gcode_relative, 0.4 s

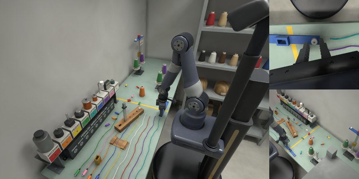R 283 -55 34, 0 0 -100, -26 97 0, 28. Base. Camera 125 785 830, 34 -75 -57, -92 -40 -2

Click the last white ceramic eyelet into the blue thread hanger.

G91 G1 X65.4 Y11.4 Z37.9 A-0.1 B-0.1 C-21.8 S30.9
